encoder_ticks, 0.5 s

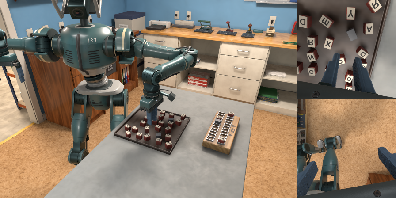R joints 110 85 -84 138 -69 106 -124, 271 -310 1076, 0 0 -100, 0 -100 0, 110. L joints 60 80 -61 117 -95 92 97, 371 374 948, -1 1 -100, 88 -48 -1, 25. Torso joints 402. Base. Camera 1123 431 1488, -86 -8 -50, -9 100 -1
3298,3014,1093,3614,1262,3252,634,110,2727,2956,1356,3379,965,3097,3153,25,402,0,0,2048

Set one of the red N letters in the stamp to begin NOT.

3299,3014,1094,3614,1262,3252,634,110,2752,2808,1281,3503,907,3121,3390,25,402,0,0,2048
